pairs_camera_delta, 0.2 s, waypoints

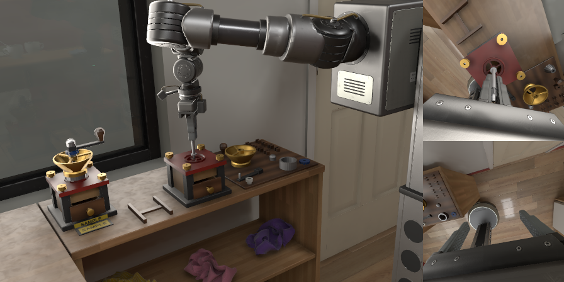R 546 -351 1756, 5 94 35, 85 -22 47, 110. L -57 -17 1451, 5 94 35, 23 -35 91, 9. Base. Camera 674, -5 -94 -35

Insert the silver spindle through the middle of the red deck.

R: position x=+0 y=+0 z=+0 | L: position x=+0 y=+4 z=+2 grip=-9 | base forward=+0 left=+0 turn_left=+0.0
